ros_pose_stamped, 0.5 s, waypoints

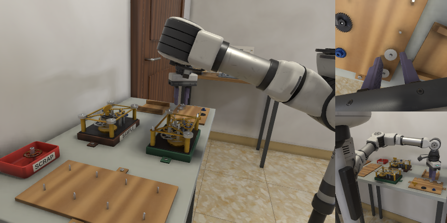R 650 -333 42, 1 0 -100, 84 54 1, 32. Base. Camera 470 513 294, 25 -91 -33, -96 -29 6
pose: {position: {x: 0.6497, y: -0.3328, z: 0.0422}, orientation: {x: 0.478, y: 0.878, z: 0.002, w: 0.003}}
gripper: {position: 0.0322}
base: {forward: 0.0000, left: 0.0000, turn_left: 0.000}

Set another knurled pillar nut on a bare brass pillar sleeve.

pose: {position: {x: 0.6486, y: -0.3314, z: 0.0223}, orientation: {x: 0.478, y: 0.878, z: 0.002, w: 0.003}}
